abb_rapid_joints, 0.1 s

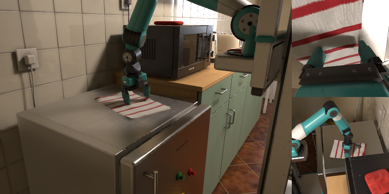R joints -16 56 110 8 19 32, 631 -20 23, -4 -14 -99, -31 -94 15, 94. Torso joints 784. Camera 41 748 339, 55 -78 -31, -82 -58 1
MoveAbsJ [-16.0,55.9,109.7,7.6,18.7,32.2], vmax, fine, tool0;
g_MoveTo 93.6;
Set_torso [784.3];

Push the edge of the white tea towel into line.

MoveAbsJ [-13.0,50.7,112.3,5.3,19.6,28.4], vmax, fine, tool0;
